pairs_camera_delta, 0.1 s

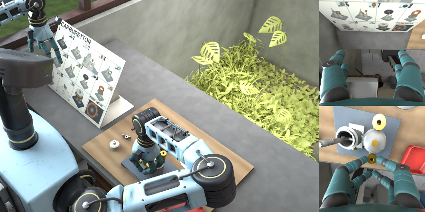R -44 204 1163, -4 72 69, 83 41 -38, 16, tips 19 -16 130, 19 17 130, -19 7 127, -19 -8 127. L -426 -192 1306, -4 73 69, 73 49 -48, 112, tips 19 66 131, 19 -66 131, -19 -66 131, -19 66 131. Base. Camera 1054, 4 -72 -69

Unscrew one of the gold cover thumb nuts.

R: position x=+3 y=+1 z=-2 rotation rx=+0.4 ry=-9.0 rz=-8.6 grip=-15 thumb thumb_x=+0 thumb_y=+13 thumb_z=-4 index index_x=+0 index_y=-18 index_z=-7 middle middle_x=+0 middle_y=-8 middle_z=-4 ring ring_x=+0 ring_y=+8 ring_z=-4 | L: position x=+0 y=+0 z=+0 rotation rx=+0.1 ry=+0.0 rz=+0.0 | base forward=+0 left=+0 turn_left=+0.0
